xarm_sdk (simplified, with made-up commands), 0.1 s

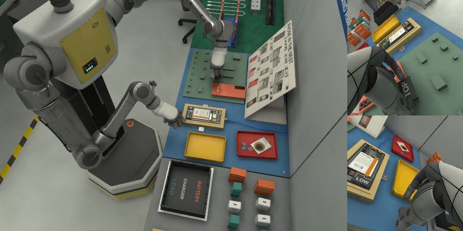R 440 42 875, 11 2 -99, 98 15 11, 9, tips 17 33 122, 18 69 123, 7 47 80, -11 43 71. L 445 417 851, -1 2 -100, -34 94 2, 26, tips 15 -21 122, 17 -79 124, 7 -48 69, -11 -47 60. Base. Camera 821 -462 1860, -34 45 -82, 84 53 -6
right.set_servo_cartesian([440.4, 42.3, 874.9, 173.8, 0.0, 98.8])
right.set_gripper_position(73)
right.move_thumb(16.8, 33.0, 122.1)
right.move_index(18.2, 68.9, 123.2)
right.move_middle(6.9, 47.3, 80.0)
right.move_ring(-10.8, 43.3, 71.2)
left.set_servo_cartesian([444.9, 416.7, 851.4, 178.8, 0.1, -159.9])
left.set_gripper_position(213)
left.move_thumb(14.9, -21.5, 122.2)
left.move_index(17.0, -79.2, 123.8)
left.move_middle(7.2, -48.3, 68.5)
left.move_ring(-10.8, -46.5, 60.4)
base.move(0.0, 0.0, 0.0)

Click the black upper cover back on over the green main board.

right.set_servo_cartesian([441.0, 42.3, 874.6, 173.8, 0.0, 98.8])
right.set_gripper_position(74)
right.move_thumb(16.5, 32.9, 122.1)
right.move_index(18.1, 69.0, 123.2)
right.move_middle(6.8, 47.7, 79.9)
right.move_ring(-10.8, 43.5, 71.0)
left.set_servo_cartesian([467.9, 371.5, 854.7, 178.8, 0.0, -159.7])
left.set_gripper_position(92)
left.move_thumb(15.4, -33.9, 119.3)
left.move_index(18.7, -66.6, 119.8)
left.move_middle(7.2, -48.3, 67.7)
left.move_ring(-10.8, -46.5, 60.9)
base.move(0.2, 0.1, 0.0)
